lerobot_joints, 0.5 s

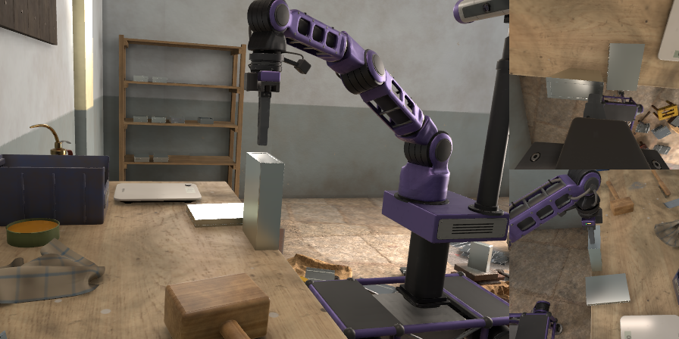R joints -15 51 31 33 -24 100 32, 599 266 202, -1 0 -100, 0 -100 0, 0. Torso joints 56. Camera 838 1155 317, -24 -95 -19, -97 24 6
{"j1.pos": -15.4, "j2.pos": 51.4, "j3.pos": 31.2, "j4.pos": 33.0, "j5.pos": -23.9, "j6.pos": 99.5, "j7.pos": 32.4, "grip.pos": 0, "t1.pos": 56.4}

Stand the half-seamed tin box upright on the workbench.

{"j1.pos": -9.9, "j2.pos": 38.7, "j3.pos": 32.8, "j4.pos": 57.7, "j5.pos": -24.6, "j6.pos": 82.1, "j7.pos": 37.8, "grip.pos": 27, "t1.pos": 56.6}
